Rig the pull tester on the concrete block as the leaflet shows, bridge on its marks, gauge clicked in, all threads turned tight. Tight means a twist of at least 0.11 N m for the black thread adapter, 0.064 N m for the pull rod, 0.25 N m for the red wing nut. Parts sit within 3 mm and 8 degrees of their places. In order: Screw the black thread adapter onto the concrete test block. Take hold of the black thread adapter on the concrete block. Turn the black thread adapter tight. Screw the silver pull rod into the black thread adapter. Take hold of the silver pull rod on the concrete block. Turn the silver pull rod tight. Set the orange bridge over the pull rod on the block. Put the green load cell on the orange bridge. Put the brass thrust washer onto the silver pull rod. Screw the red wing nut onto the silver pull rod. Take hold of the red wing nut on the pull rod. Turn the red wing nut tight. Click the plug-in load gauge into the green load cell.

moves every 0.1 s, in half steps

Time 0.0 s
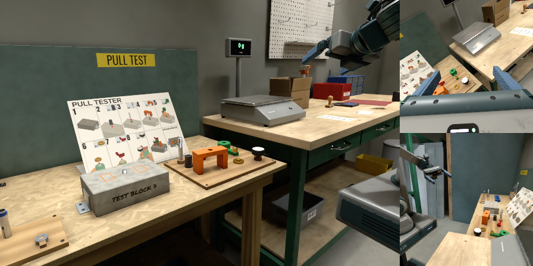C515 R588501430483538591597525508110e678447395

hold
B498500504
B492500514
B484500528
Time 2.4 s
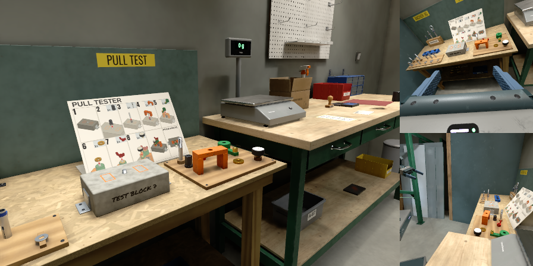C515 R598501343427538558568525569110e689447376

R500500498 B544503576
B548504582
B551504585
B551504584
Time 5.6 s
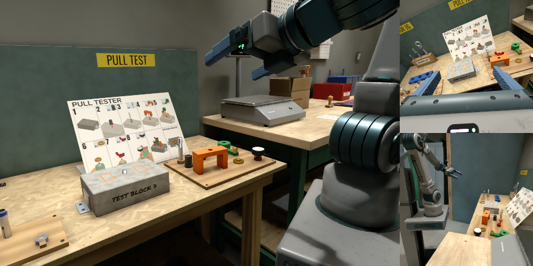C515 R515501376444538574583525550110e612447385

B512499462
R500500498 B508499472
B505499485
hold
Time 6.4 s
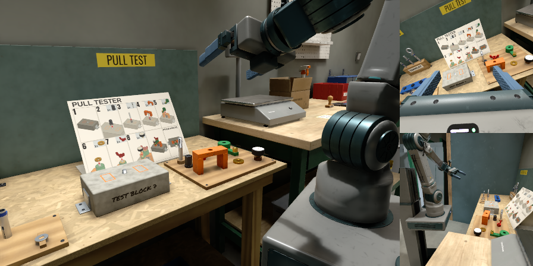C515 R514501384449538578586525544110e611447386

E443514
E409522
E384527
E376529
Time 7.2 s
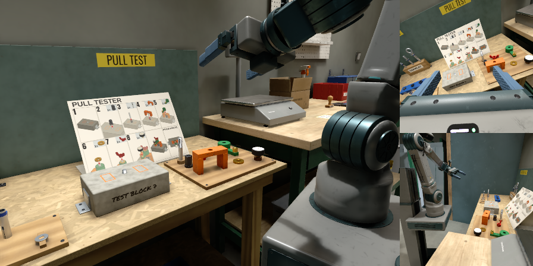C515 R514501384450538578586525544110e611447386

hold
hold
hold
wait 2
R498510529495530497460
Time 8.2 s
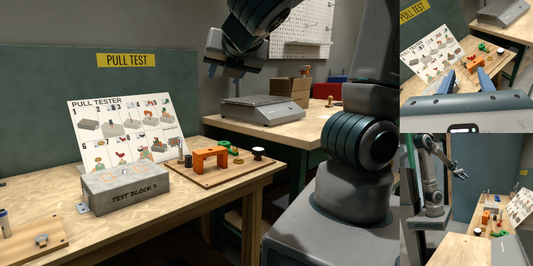C515 R513506396495547588597522494046e591443377

R503526549473586502500
R499526539469582509500
R498524534467578515500
R495524530467576522500
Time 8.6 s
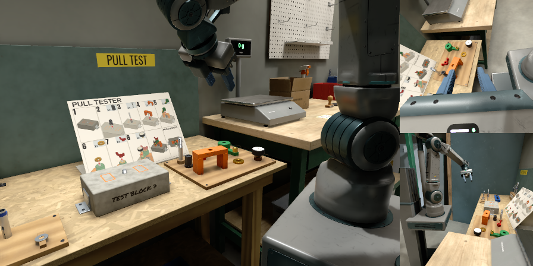C515 R513512404539565565575518436046e574443375

R492522528469574528500
R490522527473572533500
R489520526478572536500
R486520527484576537500
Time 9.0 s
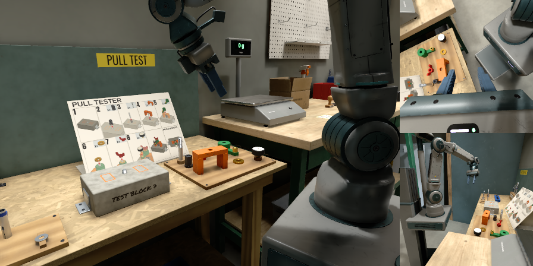C515 R511516410547584526528514405046e568444379

R485518528490578536500
R483518532495582530500
R482518533499586525500
R480520537501588517500
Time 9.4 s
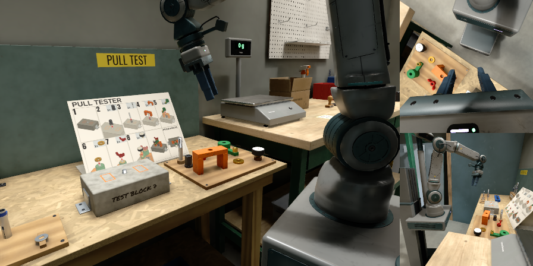C515 R508520416534594498467510406046e567445382

R481518538502590513500
R481518538500592507500
R483516539498592503500
R481516538496592500500
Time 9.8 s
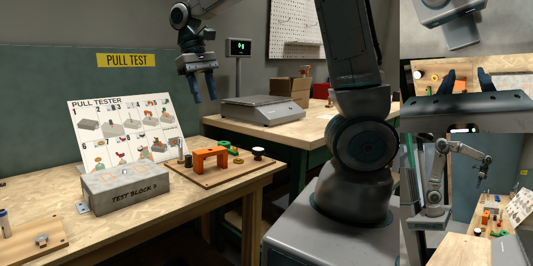C515 R504524424521596480416507446046e562446386

R482518536492592497500e468510518
R480518537491590499500
R477520537492590502500
R479522538495592504500
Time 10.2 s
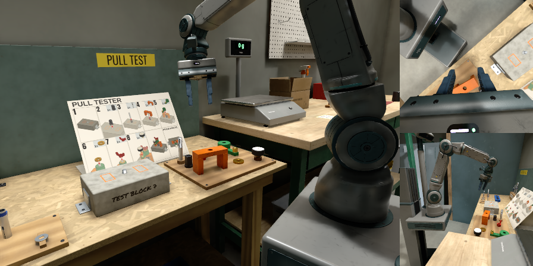C515 R499527432504594466400507507046e556448390

R479524541500592504500
R480524544506592501500
R480524547509592496500
R482526548511590493500
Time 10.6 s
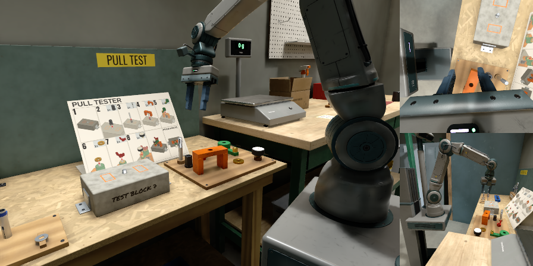C515 R495532441483595473426506567046e557448391

R485530547514588490500
R487532548511588486500
R488534546509588485500e461512490
R488536546506588483500
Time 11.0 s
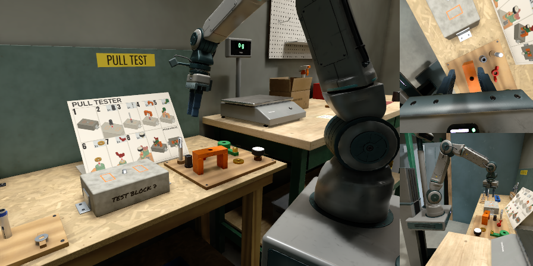C515 R493539451482598493480504598046e553449389

R489540545504588482500
R489544548502588482500
R489548548499586483500
R490548543495578485500
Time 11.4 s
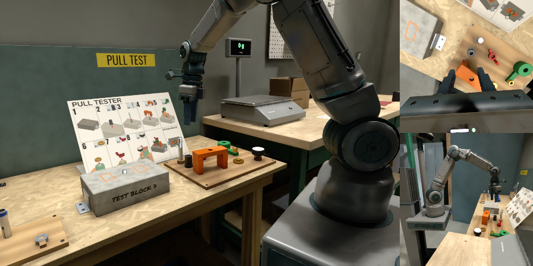C515 R491547459492600501534501594046e538456390

R491544537496564488500
R496528521497538493500
hold
R500500500500502500500
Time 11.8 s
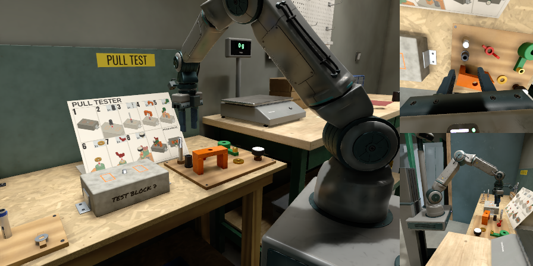C515 R489554465500600500566500575046e528462393

R500500500
hold
R501504498
R498528499500506500500
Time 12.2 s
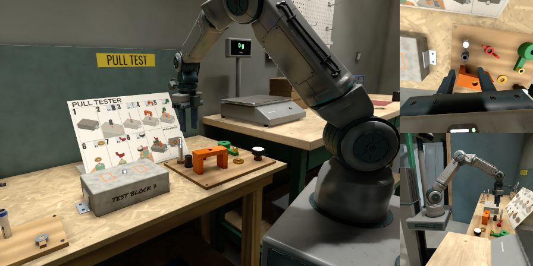C515 R489554465500600500566500575046e528463393

R497558498500512500500
R494584499500518500500
R494596499499520502500
R496594500500516500500
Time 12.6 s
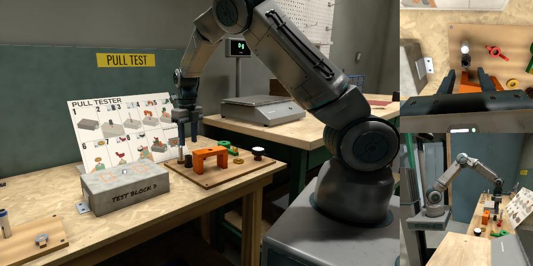C515 R488570465500600500574500567046e522468395

R497582498500508500500
R498568499
R500554500
R500532500
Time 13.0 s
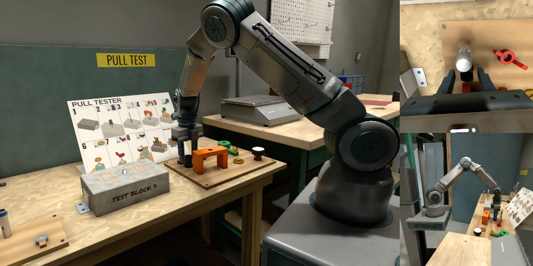C515 R488585465500600500577500564046e516475398

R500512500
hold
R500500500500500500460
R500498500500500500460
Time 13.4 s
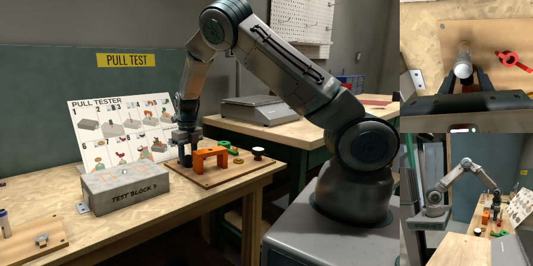C515 R488586465500600500577500564043e515475399

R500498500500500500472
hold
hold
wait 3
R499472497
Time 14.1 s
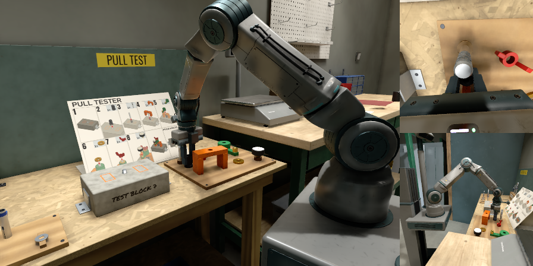C515 R488586465500600500577500564024e515475399

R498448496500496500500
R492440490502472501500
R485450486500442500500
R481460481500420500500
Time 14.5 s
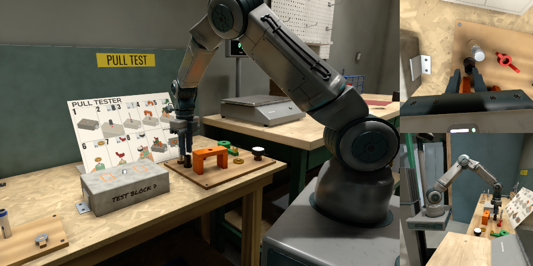C515 R486575462500600500557500582015e520470396

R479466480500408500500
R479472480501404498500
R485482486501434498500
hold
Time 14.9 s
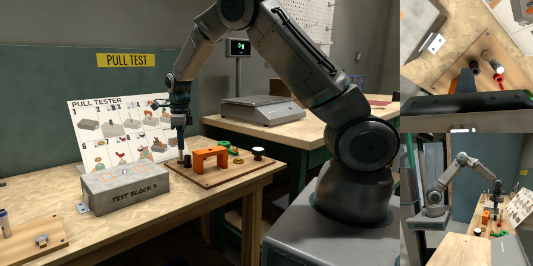C515 R482570459500600500506500600000e525466396

hold
R502500501500506500540
R510506511500536500540
R521512520500570500530
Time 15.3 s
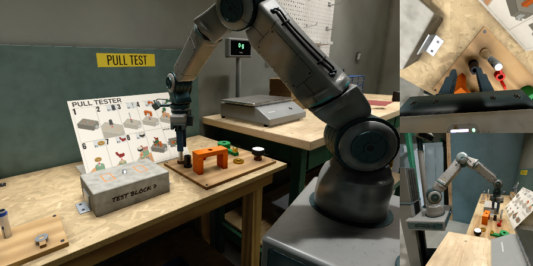C515 R484571460500600500522499597046e525466396

R525518525499590502500
R521522523499588502500
R514538516500556500500
R506554509500522500500
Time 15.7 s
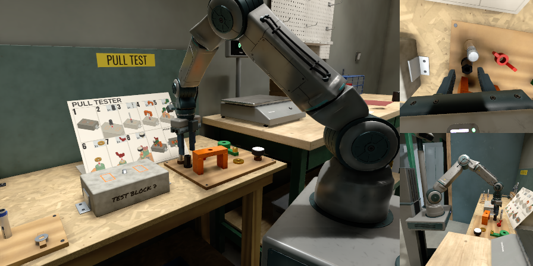C515 R487577464500600500566500575046e520470397

R503560502
R502554501
R500532500
R498512499500500500460
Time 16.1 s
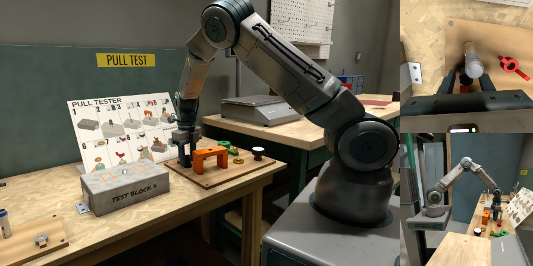C515 R488586464500600500566500575046e517474399

R500500500500500500460
R500500500500500500460
hold
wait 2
R498474499
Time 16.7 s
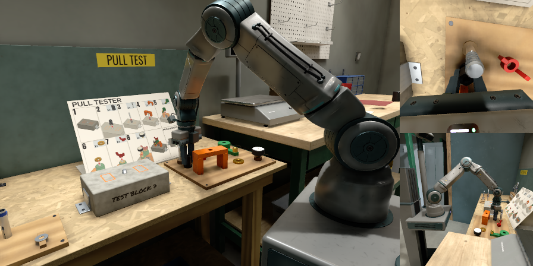C515 R488586464500600500566500575024e516475399

R496448495500494500500
R490438489500468500500
R486446484500438500500
R480456483500416500500
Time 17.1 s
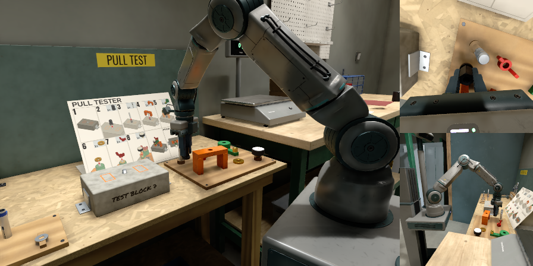C515 R486576462500600500549500587024e521469397

R479464480500406500500
R478470479501400498500
R478472479501400498500
R479474480500400500500
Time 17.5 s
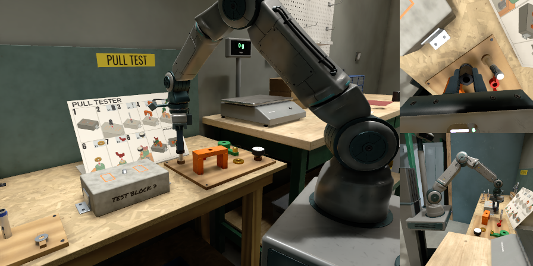C515 R481569458500600500482500598024e527465397

R481476481500400500500
R481478481500400500500
R480480478500400500500
R479482480500400500500
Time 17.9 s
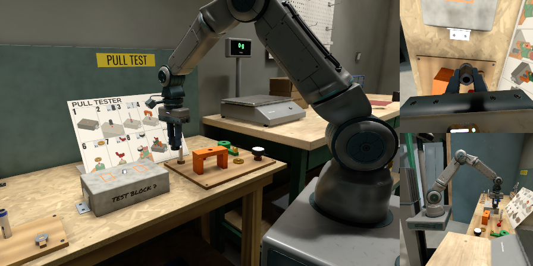C515 R477565455500600500428500569024e531462399

R479484480501400498500
R481486481501400498500
R481486481500400500500
R481486481500400500500
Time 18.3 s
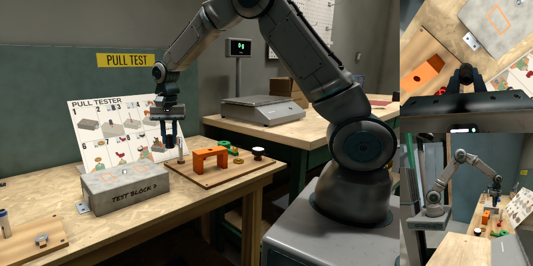C515 R473562450500600500400500496024e534461401

R479488480501398498500
R478490479501398498500
R479490480501400498500
R481490481500400500500
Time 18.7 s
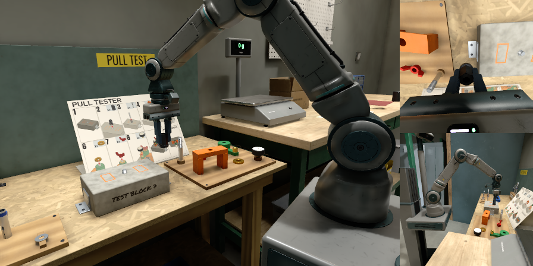C515 R468559446500600500428500431024e535461404

R479492480500400500500
R479492480501400498500
R478492479501400498500
R479490477501400498500
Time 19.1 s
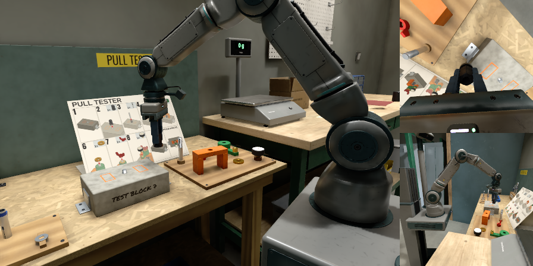C515 R465558442500600500482500402024e536461406

R479490480501400498500
R479490480501398498500
R478490479500398500500
R479492477500400500500
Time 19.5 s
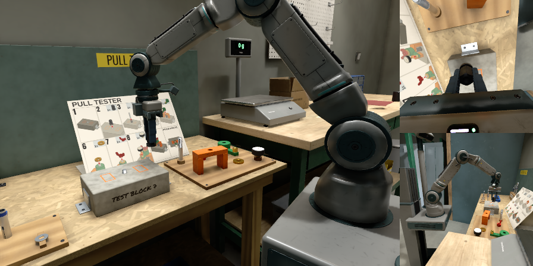C515 R460556438500600500559500419024e536462409

R479492477501400498500
R478494479501400498500
R476494478501400498500
R477496476500400500500
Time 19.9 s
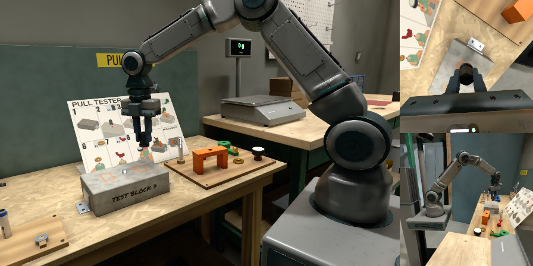C515 R455555433500600500597500477024e535464412

R475496475500400500500
R474498474501398498500
R473500476501398498500
R470500472500400500500
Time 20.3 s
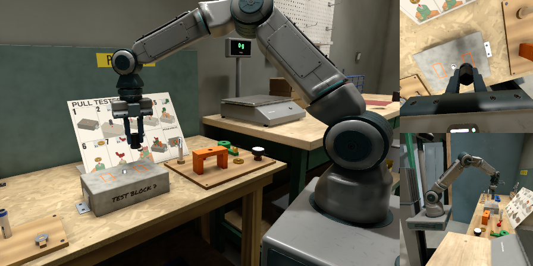C515 R449554428500600500588500547024e533468416

R471502470500400500500
R468506468501404498500
R468508471501412498500
R479506480500444500500
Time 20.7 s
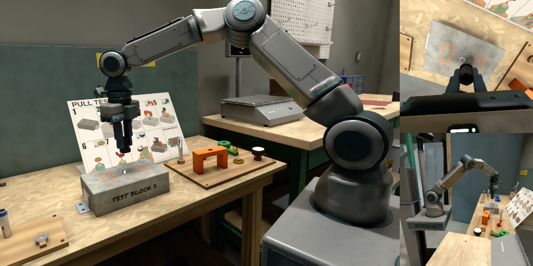C515 R444555423500600500546500589024e529473419

hold
hold
R500498500500500500500
hold
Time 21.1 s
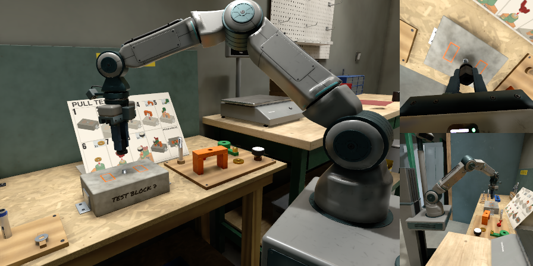C515 R442556421499600500530500595024e528474420

R501502498
R503520499
R502540497
R501548498
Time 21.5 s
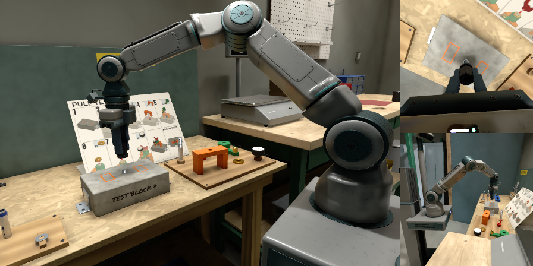C515 R442560421500600500530500595024e527475420

R502544497
R501530498
R500520500
R500514500
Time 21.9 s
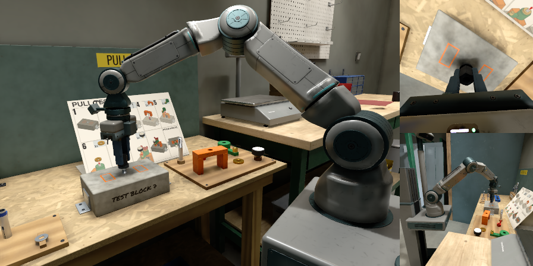C515 R442567420500600500530500595024e526477421

R501514498
R500508500
hold
R501500498
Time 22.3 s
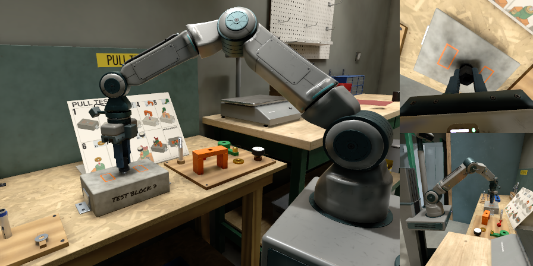C515 R442569420499600499530501595024e525478422

hold
R501500498501506498500
R501500498501546498500
R501500498500588500500
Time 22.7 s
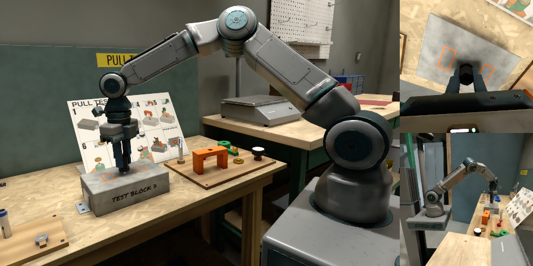C515 R442569420500600500541501591024e525477421

R501500498500612500500
R499500497500618500500
R499500497499620502500
R499500497499618502500
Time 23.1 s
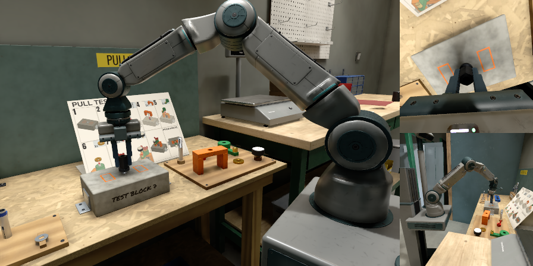C515 R442569420500600500597500523024e523475414

R499498497499618502500
R499498497499618502500
R499498497501620503500
R499498497500618504500
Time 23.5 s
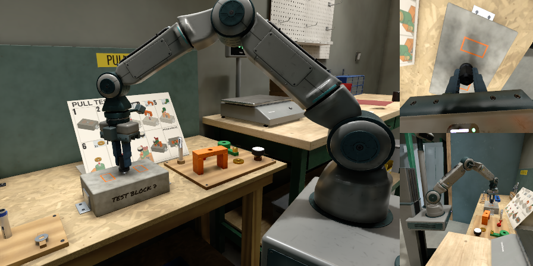C515 R442569420501600500588499452024e521473408

R499498497500618504500
R499498497500618504500
R499498497500618504500
R499498497502618504500
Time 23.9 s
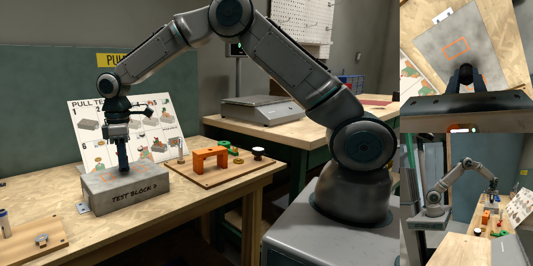C515 R442569421501600499513499401024e520472402

R499498497502620504500
R499498497502620504500
R501498498502618504500
R502498497502618504500
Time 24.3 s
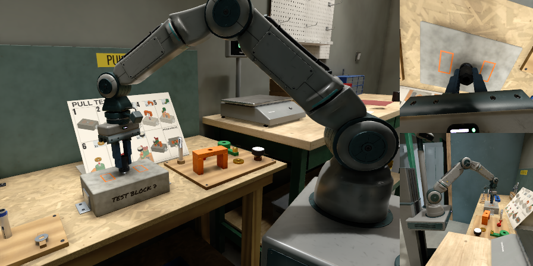C515 R442569421501600499435500424024e518472396

R502498497501618503500
R500498496501618503500
R500498496501618503500
R500498496501618503500
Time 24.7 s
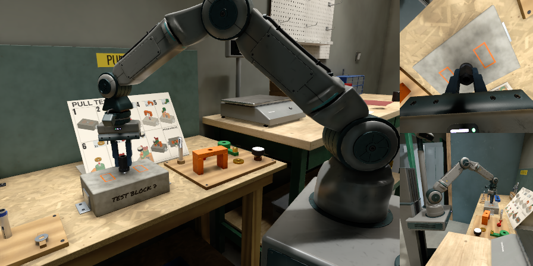C515 R442569421501600499401501488024e516473390

R500498496501618503500
R500498496501618503500e489506458
R500498496501618503500
R501498494501618503500
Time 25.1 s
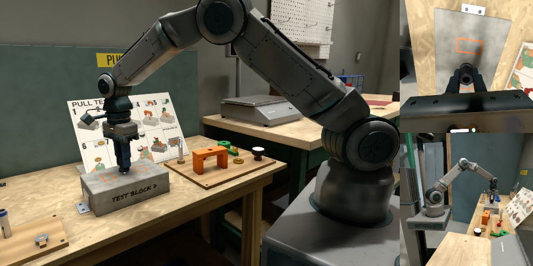C515 R442569421501600499432501573024e513474382

R501498494501618503500
R501498494501618503500
R501498494501618503500
R501498494501612503500
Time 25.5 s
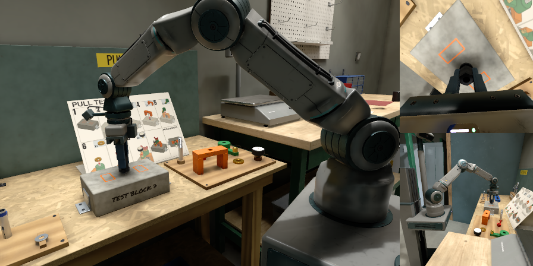C515 R443570421501600499508500600024e511477376

R500498496502572501500
R500498496502528501500
hold
R500498496502500501500
hold
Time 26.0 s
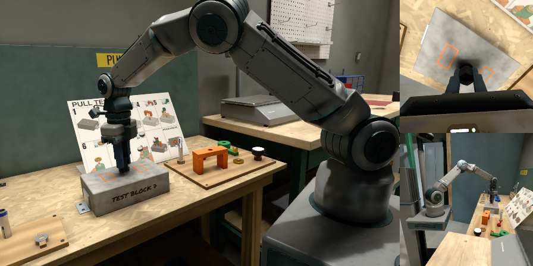C515 R442570421501600500530500595024e510478374

R501498498500500500500
hold
hold
R501498498
R500498500500500500500
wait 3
R501498498500500500514
